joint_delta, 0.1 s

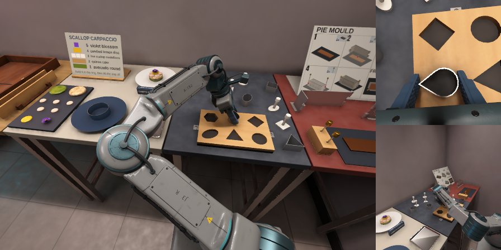R joints -74 66 -102 104 37 77 59, 496 34 41, -1 -53 -85, -100 2 0, 57. Torso joints 353. Base. Camera 3 160 485, 68 8 -72, 12 -99 0

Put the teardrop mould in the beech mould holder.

R500500500500500500500515 B500500500
